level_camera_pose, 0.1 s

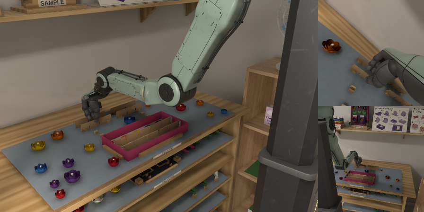R -294 594 1201, 1 99 11, -68 -7 73, 20, tips 19 37 149, 30 75 150, 8 76 150, -13 48 80. Base. Camera 1506, 0 41 91, 100 0 0
R426649550501599511432493573020t500500500i500500500m500500500r500500500 B500500500

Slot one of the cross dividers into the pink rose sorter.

R426652550501599511432493573019m500499500
